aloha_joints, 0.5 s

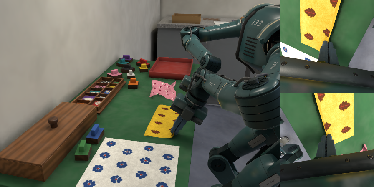R joints 79 3 -102 114 -129 94 25, 346 55 19, 43 0 -90, 90 -2 43, 2. L joints 72 71 -98 142 41 -72 -12, 352 236 18, 43 -2 -90, -90 3 -43, 2. Torso joints 316. Base. Camera 279 1020 490, 22 -89 -40, -97 -24 0
[1.251, 1.239, -1.719, 2.473, 0.708, -1.259, -0.209, 0.02, 1.371, 0.055, -1.777, 1.987, -2.253, 1.636, 0.431, 0.01, 0.316, 0.000, 0.000, 0.000]

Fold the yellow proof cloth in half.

[1.254, 1.240, -1.716, 2.474, 0.712, -1.261, -0.211, 0.15, 1.373, 0.055, -1.774, 1.988, -2.251, 1.637, 0.430, 0.15, 0.316, 0.000, 0.000, 0.000]
